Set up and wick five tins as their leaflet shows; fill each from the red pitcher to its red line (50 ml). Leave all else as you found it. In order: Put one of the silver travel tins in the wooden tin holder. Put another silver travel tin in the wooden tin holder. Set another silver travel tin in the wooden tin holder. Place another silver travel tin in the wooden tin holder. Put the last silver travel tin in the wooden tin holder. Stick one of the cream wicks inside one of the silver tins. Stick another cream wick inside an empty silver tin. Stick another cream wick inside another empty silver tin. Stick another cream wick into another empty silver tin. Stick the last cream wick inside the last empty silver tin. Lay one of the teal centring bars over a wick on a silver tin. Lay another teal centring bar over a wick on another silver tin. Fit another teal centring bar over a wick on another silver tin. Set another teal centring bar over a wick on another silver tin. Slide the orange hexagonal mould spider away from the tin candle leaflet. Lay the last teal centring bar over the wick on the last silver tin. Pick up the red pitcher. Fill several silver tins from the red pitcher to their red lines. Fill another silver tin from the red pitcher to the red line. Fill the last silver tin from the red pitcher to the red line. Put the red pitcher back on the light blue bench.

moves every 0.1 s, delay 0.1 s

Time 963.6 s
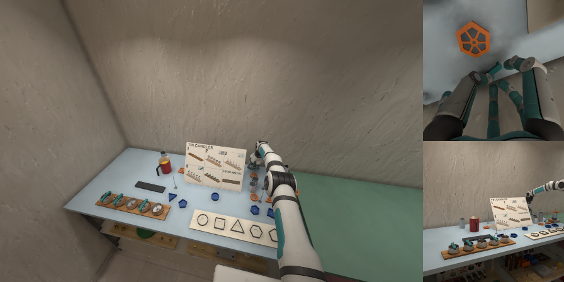C537 R585707444503597524498476597015t500489647i541487647m510514646r490514646l404469642e566617332

Rt500497500m502502500r499502500
Rt500497500r499502500
Rm502502500r498502500
Rt500497499m501502500r498502500
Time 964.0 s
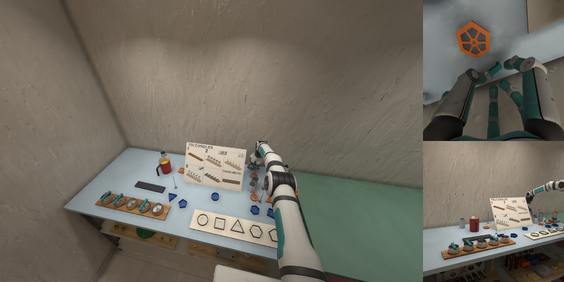C537 R585707444503597524498476597021t500485647i541487647m512516646r488516646l404469642e566617332

Rt500497499
hold
Rt500496500
Rt500495501
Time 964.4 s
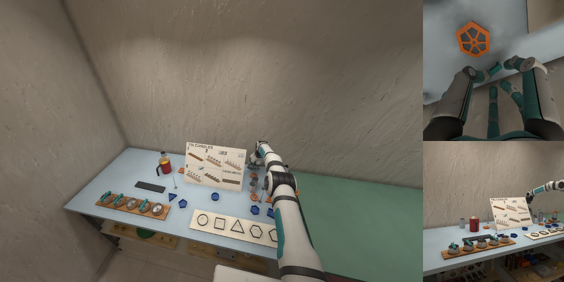C537 R585707444503597524498476597026t500482646i541487647m513518646r487518646l404469642e566617332

hold
R501499499
R500501500500498500500
R498505500500497501500
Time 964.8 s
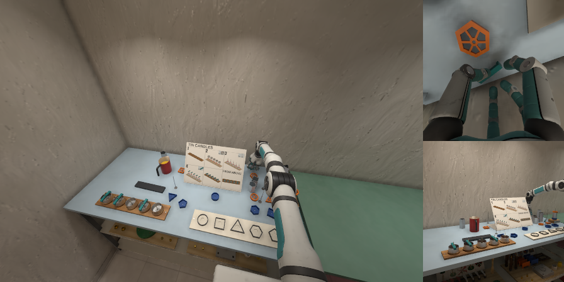C537 R585707444503597524497476597029t500477647i541487647m513518646r487518646l404469642e566618332

R498509501500497501500
R499512500500497501500
R499511499
R500508499
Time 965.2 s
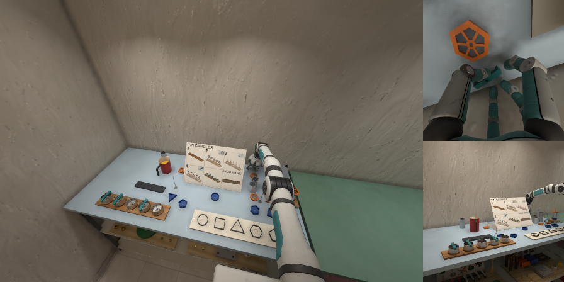C537 R584712445501597524493476597029t500477647i541487647m513518646r487518646l404469642e566625332

R500506498
R501503498
R501501498
hold
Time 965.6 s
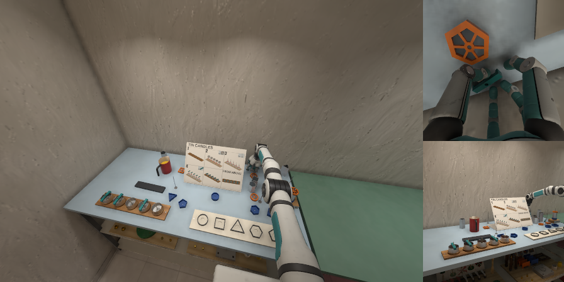C537 R584714445500597524493476597028t500478647i541487647m513518646r487518646l404469642e566629332

hold
Rt500504500m499498500r502498500
hold
hold
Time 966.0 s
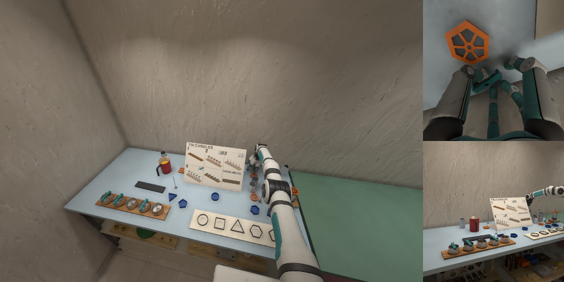C537 R584714445500597524493476597026t500480647i541487647m512517646r488517646l404469642e566630332

Rm499498500r501498500
Rm498498500r501498500
Rr501498500
Rm498498500r502498500
hold
Rr501499500
hold
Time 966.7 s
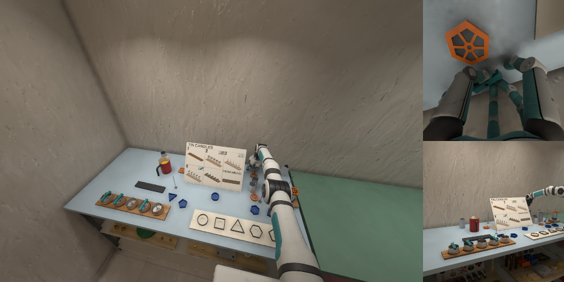C537 R584714445500597524493476597018t500482646i541487647m509513646r490513646l404469642e566630332

hold
R502500498
R503500497501501499500
R506499496501502499500
R509499496500502499500
R511499496500503500500
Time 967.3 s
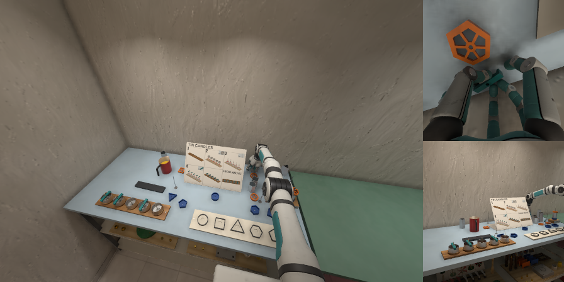C537 R585714445501597525494475597018t500482646i542488647m509513646r491513646l404469642e567627332

R513499495500504500500
R516499494500505500500
R518499493500505500500
R519499493500505500500
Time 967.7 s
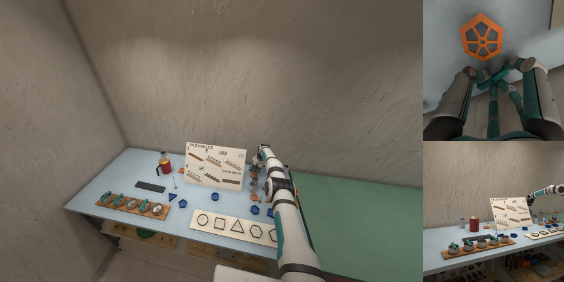C537 R590714443502597524499476597018t500482646i542488647m509513646r491513646l404469642e569626331

R519499494500506499500
R518500493500506499500
R517500492500505500500
R516500490500505500500
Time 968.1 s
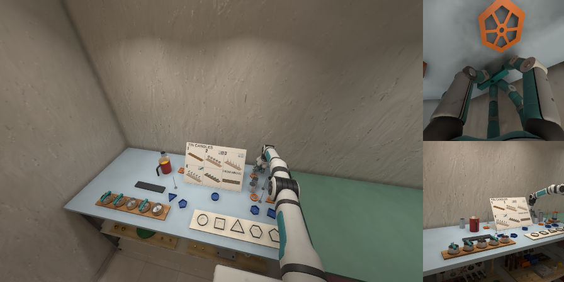C537 R599714441505597524508476597018t500482646i542488647m509513646r491513646l404469642e572625331

R515499487501506500500
R511499484500506499500
R508499482500505499500
R504499483500505500500
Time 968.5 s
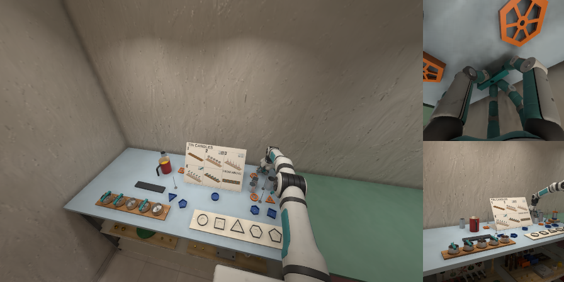C537 R605714436506597523516476596018t500482646i541488647m509513646r491513646l404469642e575616330

R502499484500504500500
R500499488500503500500
R500499491500502500500
R500499494
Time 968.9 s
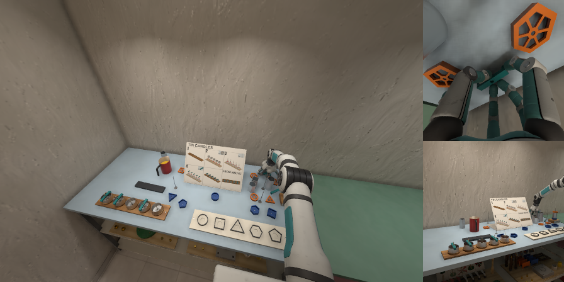C537 R606714430508597523522476594018t500482646i541488647m509513646r491513646l404469642e575607328

hold
hold
hold
hold
R500497499t500499500i538487501m502502500r498503500l485495489
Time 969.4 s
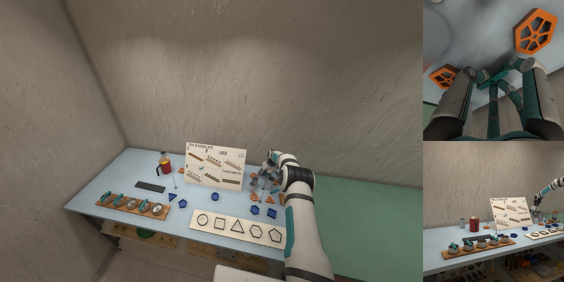C537 R606714429508597523523476594018t500482646i541488647m509513646r491513646l404469642e575605328

R501495499t500496500i581473473m504505500r497505500
R501493499498500502500i580473465r497504500
R501492500495500504500i544484472l494498495
R501489500493499507500i508497493
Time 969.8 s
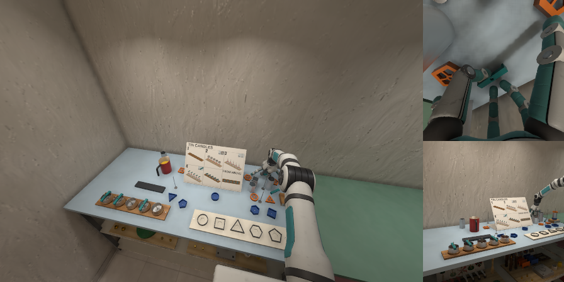C537 R606712429506598521524478595027t500478646i616462626m513517646r488517646l390464631e575605328

R502490499492498509500i494502506
R503492500493498508500i494502506
R502494499495499506500i496501504
R500496497
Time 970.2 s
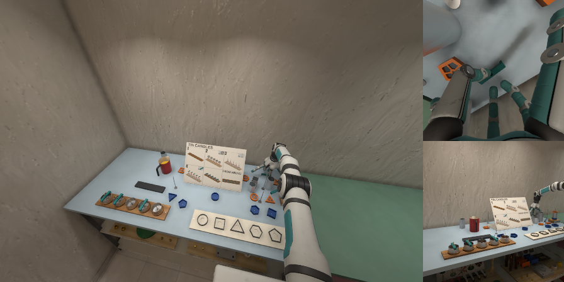C537 R606709429494599510523492597028t500478646i614463628m513518646r487518646l387463629e578618329

hold
R500498498500500500500
hold
hold
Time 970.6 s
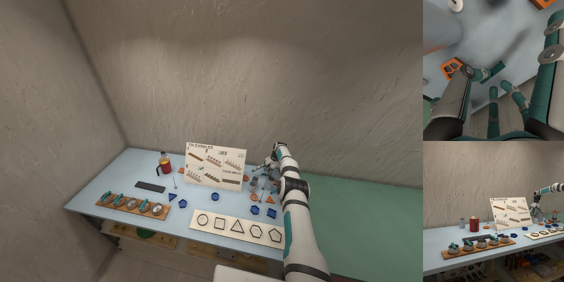C537 R606708429493599509523493597028t500478646i613463629m513518646r487518646l387463629e579623329

R500499498
hold
R499501498499498498500
R499503498499497496500
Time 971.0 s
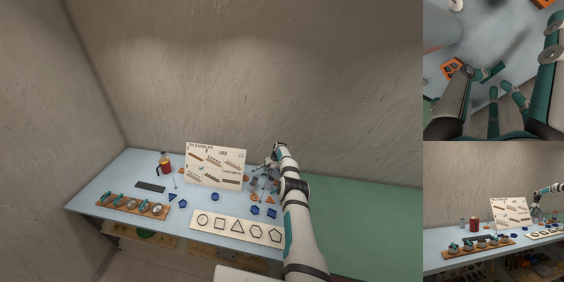C537 R606708429493599509523493597028t500478646i613463629m513518646r487518646l387463629e579623329

R499507499499497494500
R500509498498497494500
R500511498499498496500
R500510498
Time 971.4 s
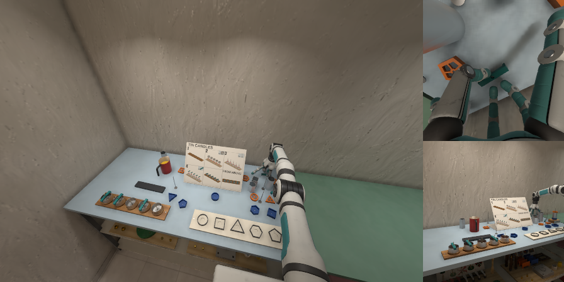C537 R606712429501600506518494598028t500478646i613463629m513518646r487518646l387463629e577628329

R500506498
R499503498
R499501497
hold
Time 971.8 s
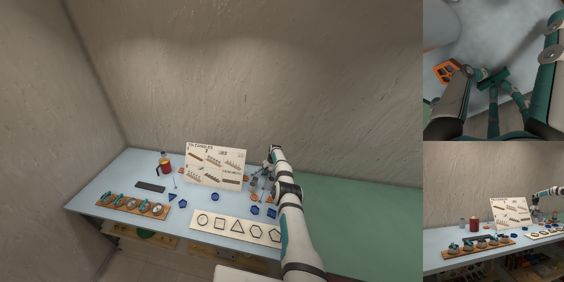C537 R606715429501600506517494598028t500478646i613463629m513518646r487518646l387463629e576631329

hold
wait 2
R500499498
Rt500503500m498497500r502497500
Rt500507500m496495500r504495500
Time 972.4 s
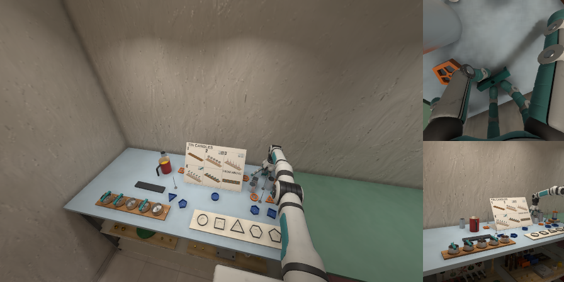C537 R606715429501600506517494598028t500478646i613463629m513518646r487518646l387463629e576631329

Rt500509500m494492500r506492500
Rt500505500m497496500r503496500
Rt500505500m497495500r503496500
Rt500503498m499498498r501497498
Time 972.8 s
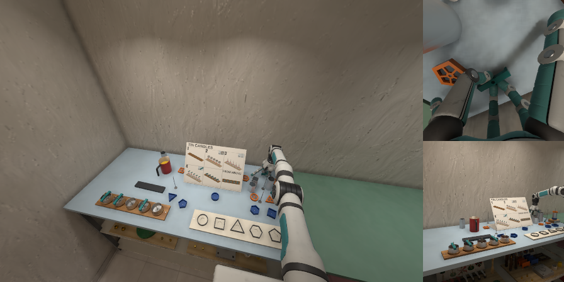C537 R606715429501600506517494598015t500485647i613463629m509513647r491513647l387463629e576631329

Rt500506496i497501503m497496496r503495496l502501502
Rt500509494i494502505m495493495r505493494l505502505
Ri494502505m496494496r504493496l507502506
Ri494502505l507502506
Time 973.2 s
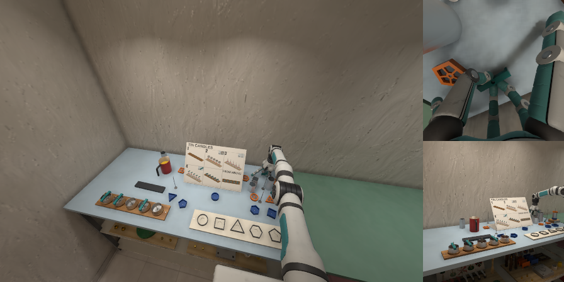C537 R606715429501600506517494598013t500486646i610464632m508512646r492512646l389464631e576631329

R500492498i494502505l506502505
R500482498i494502505l506502505
R500473497501500500500i494502504
R499468496502500500500i494502504m497494497
